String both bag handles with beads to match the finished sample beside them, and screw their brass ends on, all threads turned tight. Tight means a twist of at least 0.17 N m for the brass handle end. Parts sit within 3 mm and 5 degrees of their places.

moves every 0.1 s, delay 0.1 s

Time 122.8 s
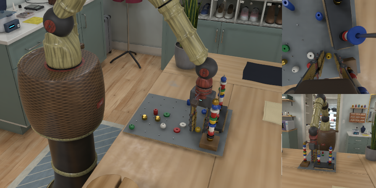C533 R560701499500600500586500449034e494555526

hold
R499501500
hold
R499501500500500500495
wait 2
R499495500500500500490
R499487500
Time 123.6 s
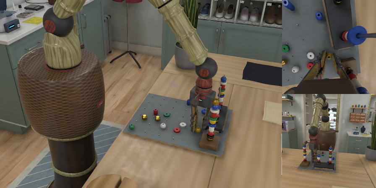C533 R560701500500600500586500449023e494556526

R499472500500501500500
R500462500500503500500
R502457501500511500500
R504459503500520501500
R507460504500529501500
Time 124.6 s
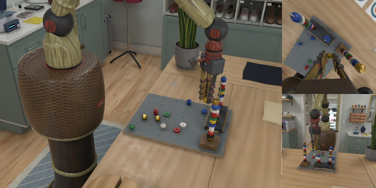C533 R566663502501600500526499404022e484537532

R510461506500539501500
R512466506500534501500
R518477508500525500500
R524487511500516500500
R522496511500508500500
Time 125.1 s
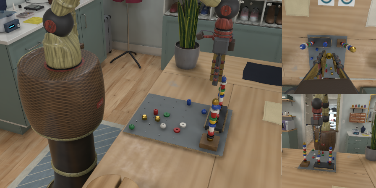C533 R574646506500600500469500405022e483532535

R516500508
R506501504
hold
hold
hold
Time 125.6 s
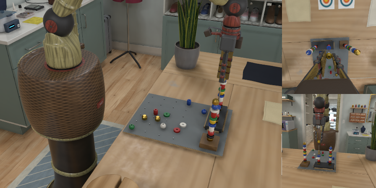C533 R580645509500600500465500406022e487535537

hold
hold
hold
R499505500
R498510500
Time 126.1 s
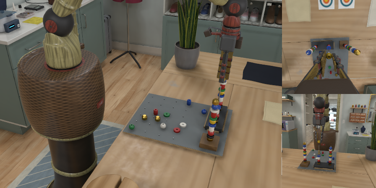C533 R580645509500600500465500406022e487536537

R498514500
R499514500
R499516500
R499519500
R498528500
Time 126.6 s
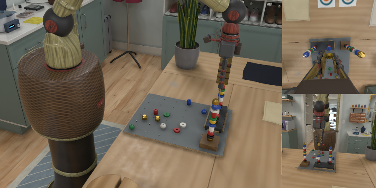C533 R580652509500600500465500406022e489538536

R498536500
R498542500
R499540499
R499530499
R499518500500500499510
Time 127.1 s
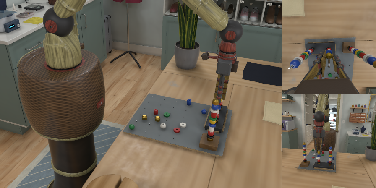C533 R580671509499600500465500406022e494546535

R499507500
R499503500
R499502500
hold
hold
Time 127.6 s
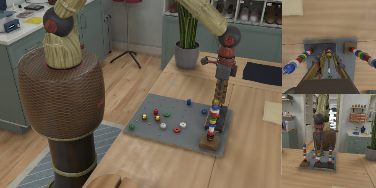C533 R580674509500600500465500406032e496548534

hold
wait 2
R492500502500500500509
R484499505
R469500510
R456502515
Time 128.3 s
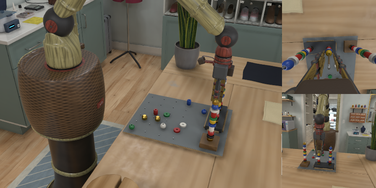C533 R576674510500600500465500406033e494546535

R445511520
R440520522
R438527523
R439527522
R444524520
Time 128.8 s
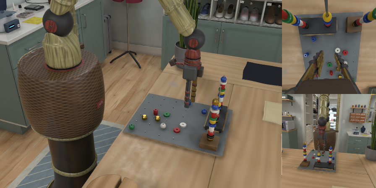C533 R548683521501600499465500406041e482536540

R452520517
R466514512
R478509507
R490504503
R496502501
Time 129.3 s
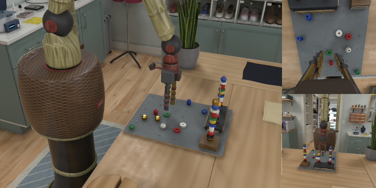C533 R529690528500600500465500406041e476533542

hold
hold
R499505500
R499512500
R499521500
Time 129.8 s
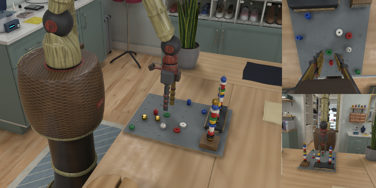C533 R529692528500600500465500406041e477534542

R499526500
R499522500
R499514499500500499483
R498507499
R498504500
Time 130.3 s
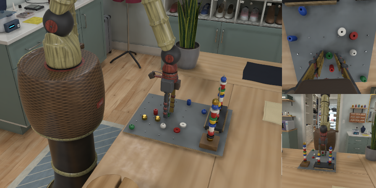C533 R529701528500600500465500406041e482540541

hold
hold
hold
hold
hold
